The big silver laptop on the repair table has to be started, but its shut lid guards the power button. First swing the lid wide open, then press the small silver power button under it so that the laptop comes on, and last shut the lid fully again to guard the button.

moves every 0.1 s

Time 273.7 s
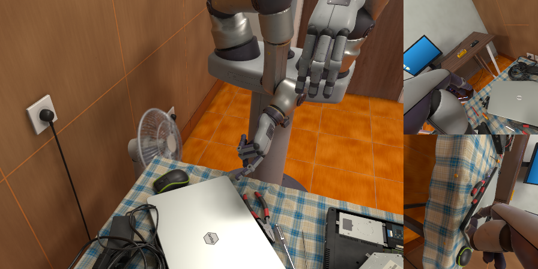C537 R519662435415552506503517402000t536586604i529624632m506528583r489524577 L548570385500600500545500589106t517512636i528385637m505384638r482384634

hold
hold
hold
R499501499
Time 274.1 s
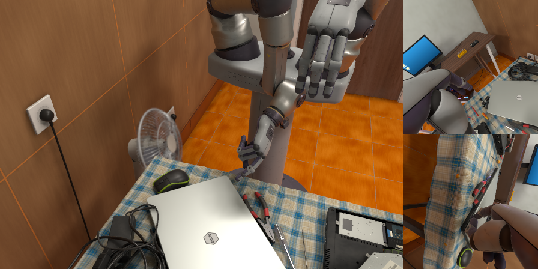C537 R519662435414551505504517401000t536586604i529624632m505528583r489524577 L548570385500600500545500589106t517512636i528385637m506384638r482384634

R499503499
R498505498
R498506498
R498506499
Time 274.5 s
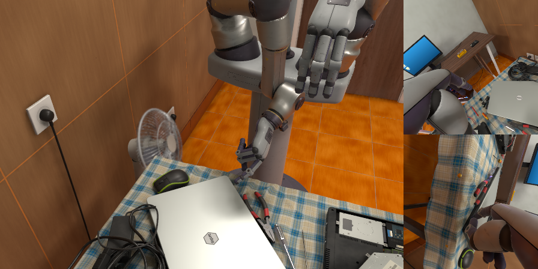C537 R518665434414551505504517401000t536586604i529624632m506528583r489524577 L548570385500600500545500589106t517512636i528385637m505384638r482384634

R499505499
R498505499
R498505498
R497505498
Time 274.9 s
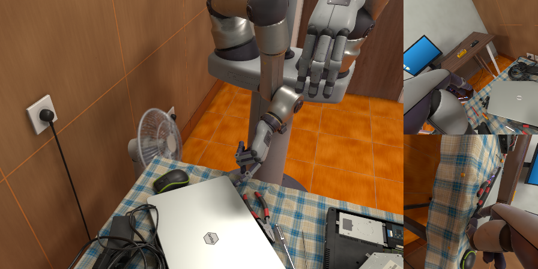C537 R517667433414551505504517401000t536586604i529624632m506528583r489524577 L548570385500600500545500589106t517512636i528385637m505384638r482384634

R497504499
R496502499
R495500498
R500500500
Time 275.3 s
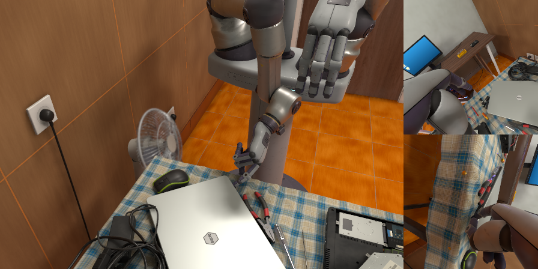C537 R516668433414552505505517402000t536586604i529624633m506528583r489524577 L548570385500600500545500589106t517512636i528385637m505384638r482384634

hold
hold
hold
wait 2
R499501500
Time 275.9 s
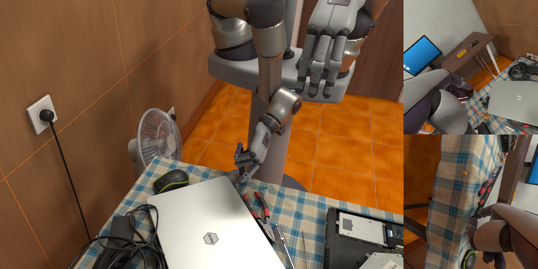C537 R516668433414551505504517401000t536586604i529624633m505528583r489524577 L547570385500600500545500589106t517512636i528385637m506384638r482384634

R498501500
R498498500
R498494499
R498491499
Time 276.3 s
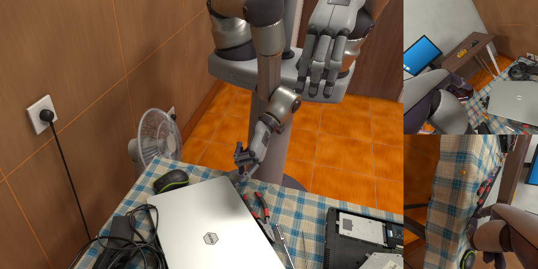C537 R516666433415552505505517402000t536586604i529625632m505528583r489524577 L548570385500600500545500589106t517512636i528385637m505384638r482384634

R497489499
R497486498i500499501
R497480498499501500500
R495470497
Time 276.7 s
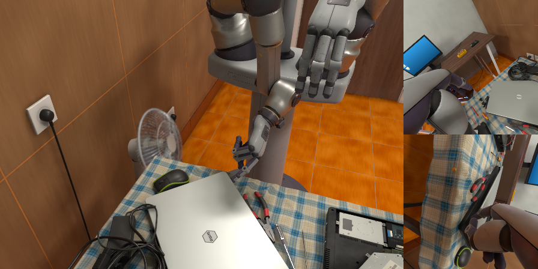C537 R515660433415552505505518402000t536586604i529624633m505528583r489524577 L548570385500600500545500589106t517512636i528385637m505384638r482384634

R492460496499500500500
R488453493498501500500
R483450492497503499500i500501499
R478449490495505498500
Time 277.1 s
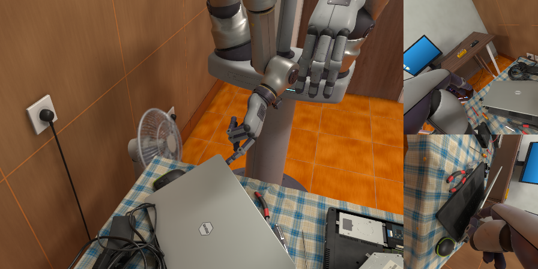C537 R510640431416554505505517402000t536586604i529623633m506528583r489524577 L548570385500600500545500589106t517512636i528385637m506384638r482384634

R473453488494508496500
R468456486493511494500
R465460485492513492500
R463467484491514491500
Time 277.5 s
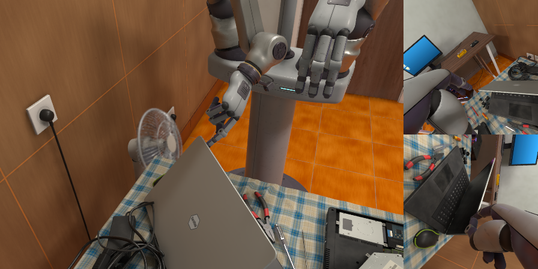C537 R497623426424564511493508401000t536586604i529623633m506528583r489524577 L548570385500600500545500589106t517512636i528385637m506384638r482384634

R464474484491514491500
R465479484491514490500
R466484484491514490500
R466488484491514490500
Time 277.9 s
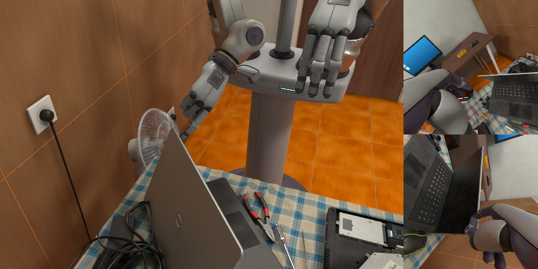C537 R484616419437576515475499403000t536586604i529623633m505528583r489524577 L548570385500600500545500589106t517512636i528385637m505384638r482384634

R465491484490515490500
R466494484490514490500i500502500
R465496483491514490500
R465500482491514489500
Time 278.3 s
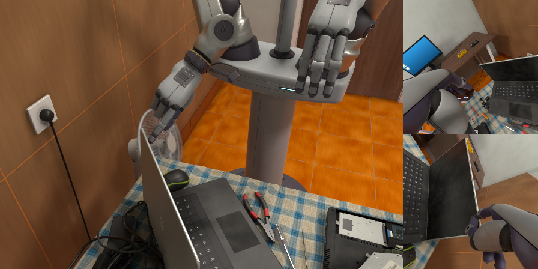C537 R470614412453587515456492410000t536586604i529624633m506528583r489524577 L548570385500600500545500589106t517512636i528385637m505384638r482384634

R466503483491514489500
R466506483491513489500i500499500
R466508482491513489500i500499500
R466510482491513489500
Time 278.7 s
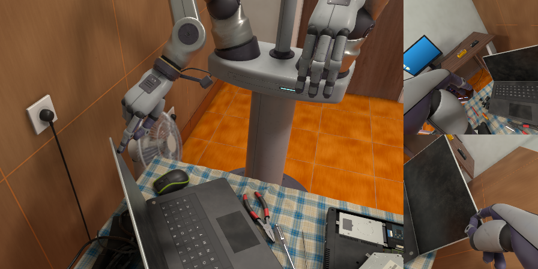C537 R457617405471595510439490421000t536586604i529622634m506528583r489524577 L548570385500600500545500589106t517512636i528385637m505384638r482384634

R467512483492513490500i500503498
R473512486493511492500
R481510490494508494500i500504498
R495507497496505496500
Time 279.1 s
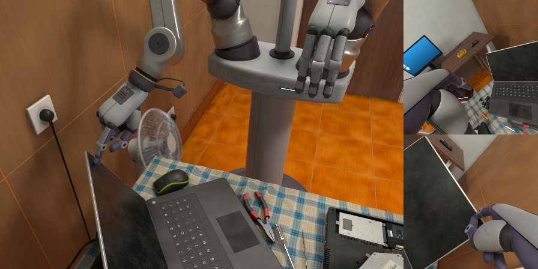C537 R448622399483598505428491431000t536586604i529624633m505528583r489524577 L547570385500600500545500589106t517512636i528385637m506384638r482384634

R510506503
R521511508i500501500
R524517510i500499501
R517513507i500498501
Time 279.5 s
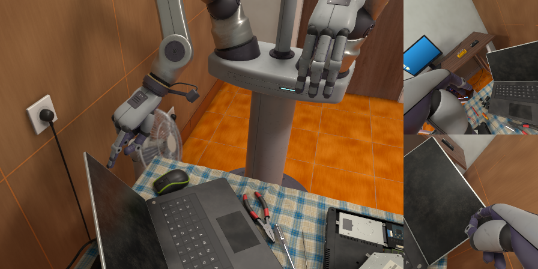C537 R456627403483599504427490432000t536586604i530626632m506528583r489524577 L548570385500600500545500589106t517512636i528385637m505384638r482384634

hold
R501500500
hold
R501501501
R506508505
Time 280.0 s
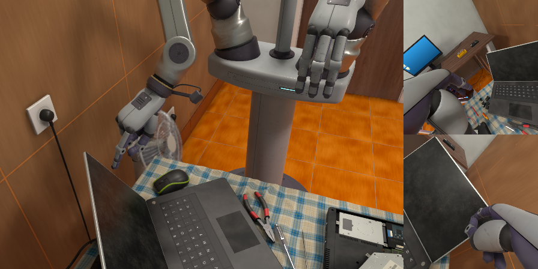C537 R457628403483599504427490432000t536586604i529624633m505528583r489524577 L548570385500600500545500589106t517512636i528385637m505384638r482384634

R513517509
R519527514
R523534517
R524539517
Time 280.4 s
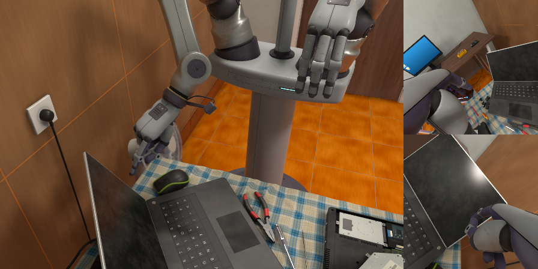C537 R466641409483598504427490432000t536586604i529624633m506528583r489524577 L548570385500600500545500589106t517512636i528385637m506384638r482384634

R521539515
R517542514501500499500
R513543511
R507538506
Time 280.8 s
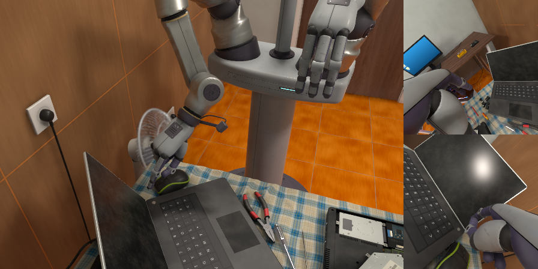C537 R473659414484599504427491432000t536586604i529624633m505528583r489524577 L548570385500600500545500589106t517512636i528385637m505384638r482384634

R502529503
R500515501
hold
hold
hold
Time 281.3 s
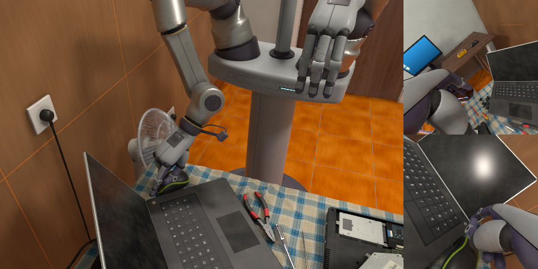C537 R473664415484599504427491432000t536586604i529624633m506528583r489524577 L548570385500600500545500589106t517512636i528385637m505384638r482384634

R499508499
R499517499
R500518500
R500514500
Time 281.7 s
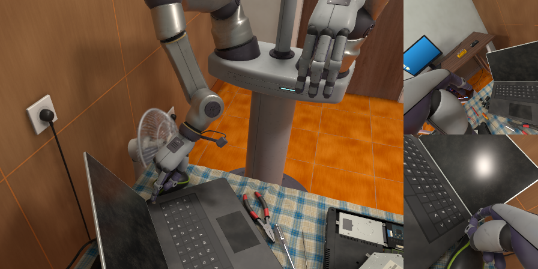C537 R473670414484599504427491432000t536586604i529624633m506528583r489524577 L548570385500600500545500589106t517512636i528385637m505384638r482384634

R500510500
R500509500
hold
Ri500498501
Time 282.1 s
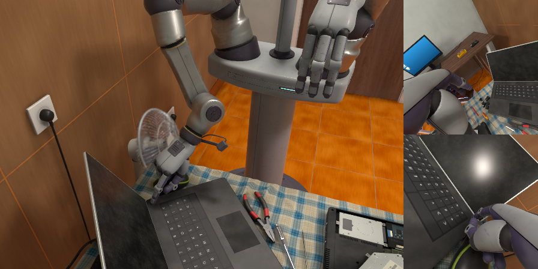C537 R472672414482598503427489432000t536586604i530625632m505528583r489524577 L548570385500600500545500589106t517512636i528385637m506384638r482384634

hold
R500505501
R500504501
R500499501i500498501
R500491501
